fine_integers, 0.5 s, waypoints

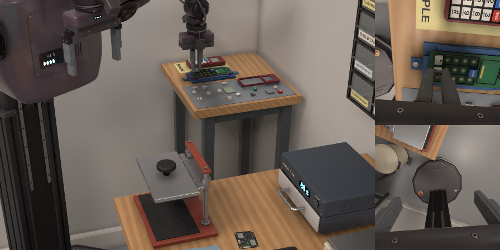R 306 -29 357, 0 0 -100, 0 -100 0, 110. L -32 638 45, 0 0 -100, 47 88 0, 11. Base. Camera 1346 -782 880, -62 62 -47, 71 70 -1
30608,-2881,35696,-31415,36,10,11000,-3169,63794,4473,7656,30468,-21,1105,0,0,0

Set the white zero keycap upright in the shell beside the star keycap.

30576,-2872,35705,-31408,35,-11,11000,-3043,63770,3294,7710,30448,40,808,-1,2,3
